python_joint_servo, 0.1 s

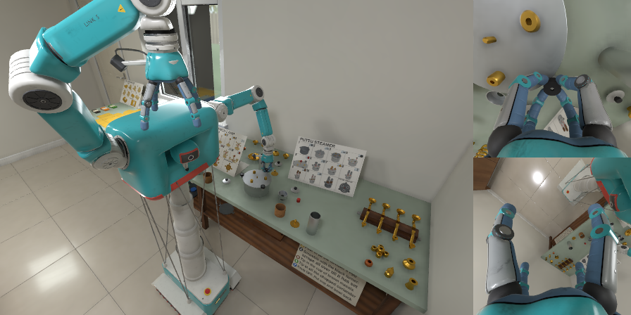R joints 150 55 -107 68 143 -115 -46, 365 -209 787, 0 0 -100, 0 100 0, 126, tips 0 -73 123, 72 0 123, 0 72 123, -72 0 123. L joints 5 97 -63 109 -108 33 -163, 194 555 110, 1 0 -100, -99 16 -1, 20, tips 0 17 123, 17 0 122, 0 -17 123, -17 0 123. Torso joints 600. Base. Camera 753 -483 970, -51 66 -55, 79 61 0
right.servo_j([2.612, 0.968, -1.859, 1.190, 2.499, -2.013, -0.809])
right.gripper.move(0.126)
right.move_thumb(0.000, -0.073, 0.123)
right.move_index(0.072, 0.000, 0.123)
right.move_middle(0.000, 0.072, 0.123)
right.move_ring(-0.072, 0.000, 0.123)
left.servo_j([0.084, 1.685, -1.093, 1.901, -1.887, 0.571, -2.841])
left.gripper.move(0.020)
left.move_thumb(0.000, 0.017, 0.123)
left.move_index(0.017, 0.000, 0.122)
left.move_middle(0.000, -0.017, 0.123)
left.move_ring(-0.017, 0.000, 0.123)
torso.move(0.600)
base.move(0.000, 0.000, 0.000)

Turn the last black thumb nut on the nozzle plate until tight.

left.servo_j([0.084, 1.687, -1.093, 1.904, -1.886, 0.571, -2.839])
left.gripper.move(0.023)
left.move_thumb(0.000, 0.019, 0.123)
left.move_index(0.019, 0.000, 0.122)
left.move_middle(0.000, -0.019, 0.123)
left.move_ring(-0.019, 0.000, 0.123)
